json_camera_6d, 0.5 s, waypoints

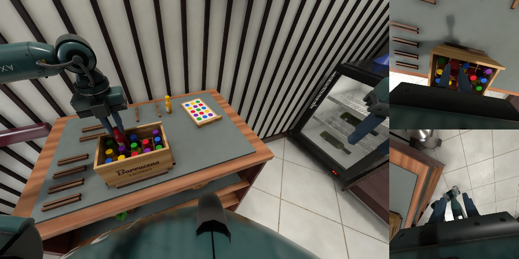R 361 27 302, 0 70 71, 86 36 -36, 40. L -236 -3 440, 0 71 71, 94 -24 25, 18. Base. Head 5 45. Camera 467, 0 -71 -71
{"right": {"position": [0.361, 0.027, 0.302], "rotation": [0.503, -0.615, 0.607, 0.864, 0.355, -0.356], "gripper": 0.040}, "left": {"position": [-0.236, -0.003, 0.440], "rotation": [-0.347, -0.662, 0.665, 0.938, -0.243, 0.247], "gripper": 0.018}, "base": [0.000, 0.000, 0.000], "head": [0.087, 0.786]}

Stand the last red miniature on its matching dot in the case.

{"right": {"position": [0.361, 0.027, 0.302], "rotation": [0.503, -0.615, 0.607, 0.864, 0.355, -0.356], "gripper": 0.040}, "left": {"position": [-0.236, 0.032, 0.474], "rotation": [-0.346, -0.663, 0.664, 0.938, -0.244, 0.245], "gripper": 0.001}, "base": [0.000, 0.000, 0.000], "head": [0.085, 0.786]}
